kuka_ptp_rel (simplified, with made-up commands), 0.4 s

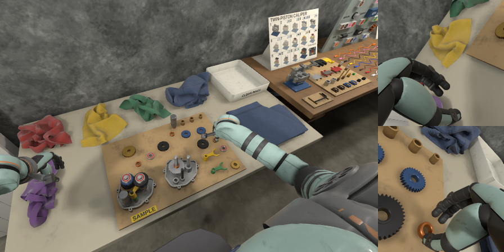R joints 9 39 -15 91 31 -76 76, 459 -404 38, 0 0 -100, 85 -53 0, 25, tips 13 21 104, 20 58 105, 6 58 105. L joints 65 58 -82 104 56 -55 78, 508 177 160, 0 0 -100, -96 28 0, 30, tips 13 -18 105, 20 -60 106, 6 -60 105. Torso joints 359. Base. Camera 77 -40 688, 57 -33 -75, -49 -87 1

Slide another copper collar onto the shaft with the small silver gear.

R: PTP_REL {A1 0.24, A2 -0.95, A3 -1.06, A4 -2.97, A5 -2.24, A6 3.24, A7 -0.48}
R: GRIP(3.3)
R: SET_thumb({thumb_x 0.1, thumb_y -1.2, thumb_z 0.0})
R: SET_index({index_x 0.0, index_y -5.1, index_z 0.1})
R: SET_middle({middle_x 0.0, middle_y -5.4, middle_z 0.1})
L: GRIP(29.7)
